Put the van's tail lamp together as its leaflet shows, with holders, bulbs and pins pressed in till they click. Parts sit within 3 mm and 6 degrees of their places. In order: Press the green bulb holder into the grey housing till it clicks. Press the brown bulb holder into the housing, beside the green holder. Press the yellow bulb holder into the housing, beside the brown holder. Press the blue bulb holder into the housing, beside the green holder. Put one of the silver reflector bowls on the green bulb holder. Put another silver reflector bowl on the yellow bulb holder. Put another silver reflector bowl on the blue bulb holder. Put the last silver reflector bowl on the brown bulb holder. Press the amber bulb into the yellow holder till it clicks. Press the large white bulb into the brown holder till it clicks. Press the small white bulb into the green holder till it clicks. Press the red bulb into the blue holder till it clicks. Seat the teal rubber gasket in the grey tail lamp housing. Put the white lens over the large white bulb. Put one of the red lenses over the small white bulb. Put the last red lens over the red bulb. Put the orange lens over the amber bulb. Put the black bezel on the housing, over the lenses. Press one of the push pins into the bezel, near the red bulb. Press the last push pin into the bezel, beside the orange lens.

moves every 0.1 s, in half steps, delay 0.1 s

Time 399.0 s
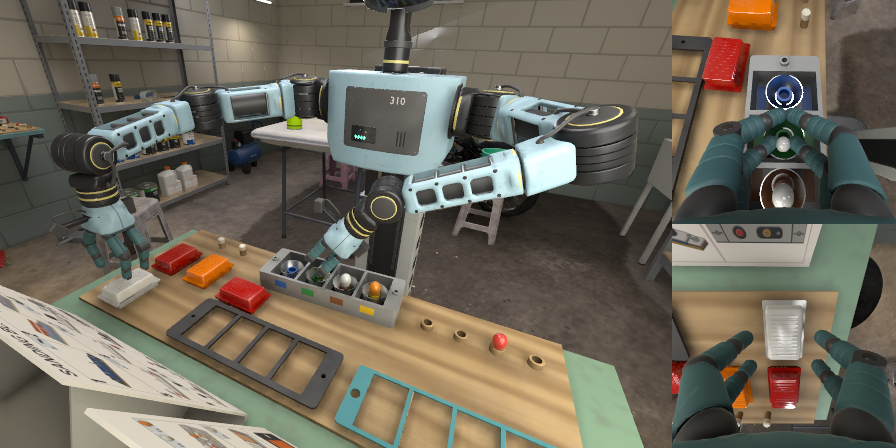C528 R397594382500600500409500542063t519460631i519540631m481540631r481460631e420530455 L494597391443579522537500593000t519509628i519495627m481485630r481513630e595523365

L503494501
L503486501
L501486502
hold
hold
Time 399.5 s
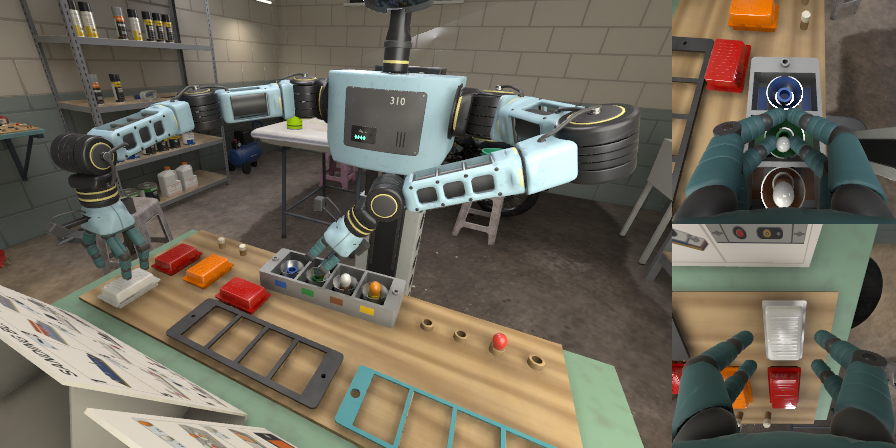C528 R397594381500600500409500542063t519460631i519540631m481540631r481460631e420530455 L494595391443579523537500593000t519509628i519495627m481485630r481513630e595523365

hold
L504498503
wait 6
L495504504
L489508505500502500500
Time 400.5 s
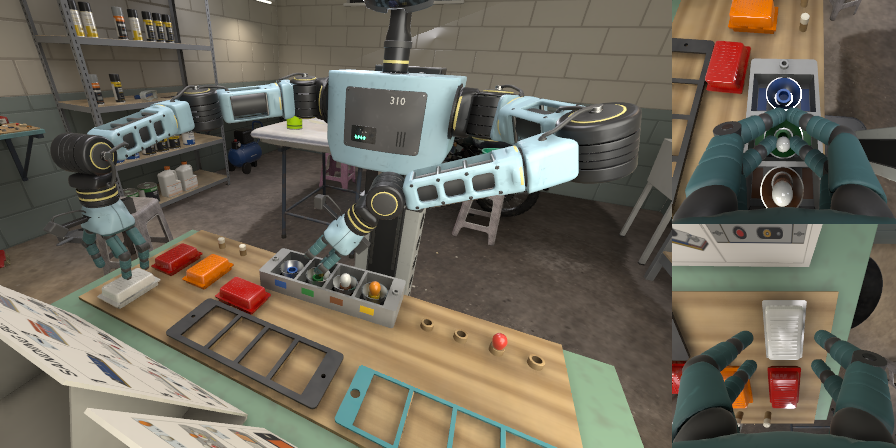C528 R397594381500600500409500542063t519460631i519540631m481540631r481460631e420530455 L494595391443579523537500593000t519509628i519495627m481485630r481513630e595522365

L488512508
L494512505
L499508503
hold
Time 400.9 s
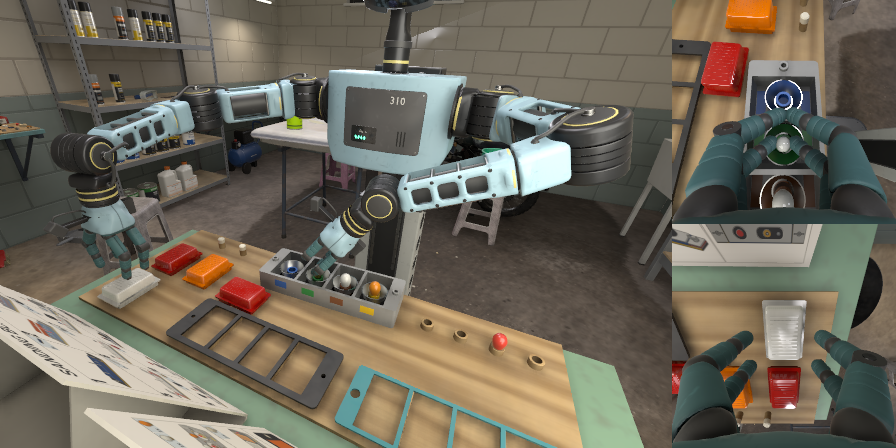C528 R397594381500600500409500542063t519460631i519540631m481540631r481460631e420530455 L492597392443579523537500593000t519509628i519495627m481485630r481513630e593523365

hold
hold
L501504502
L501508502
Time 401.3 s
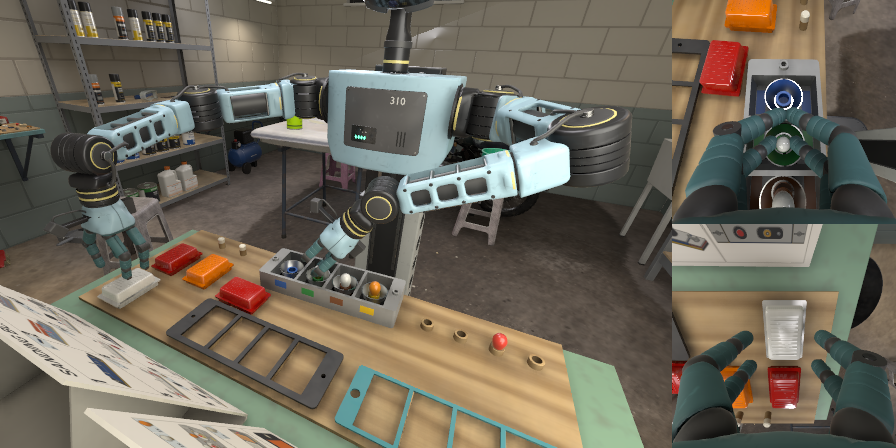C528 R397594381500600500409500542063t519460631i519540631m481540631r481460631e420530455 L492597392443579523537500593000t519509628i519495627m481485630r481513630e593524365

Lt500502501i500497501m500508497r500493497
Lt500507502i500491502m500501499r500501499
Lt500510503i500487504m500496501r500506501
Li500488503m500495501r500506501
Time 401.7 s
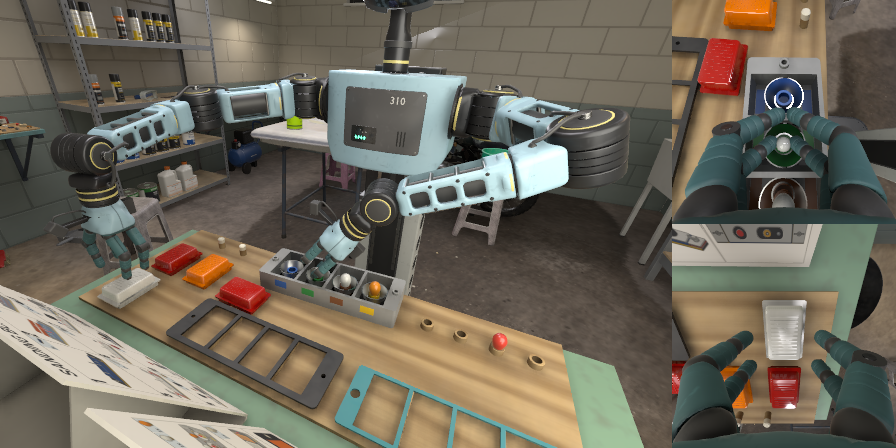C528 R397594381500600500409500542063t519460631i519540631m481540631r481460631e420530455 L492598392443579523537500593003t519511629i519492628m481485630r481514630e592524365

L504500503m500495501r500505501
Lm500497500r500502500
Lm500499500
hold
